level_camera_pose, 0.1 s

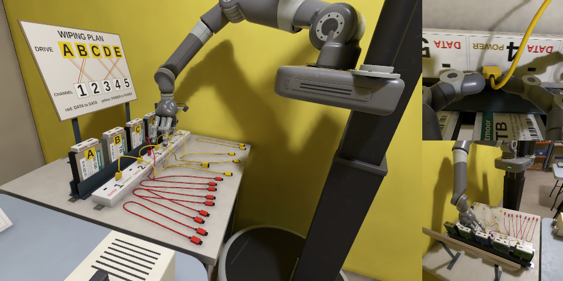R -178 389 960, 5 100 -1, -29 0 -96, 16, tips 0 -21 158, 30 95 176, 0 18 161, -30 96 176. Base. Camera 454, 3 39 92, 100 -8 0
R455597490505600499471500404016t500500500i500500500m500500500r500500500 B500500500

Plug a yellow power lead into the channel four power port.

R456600490505600498471500404001t500512493m500480489
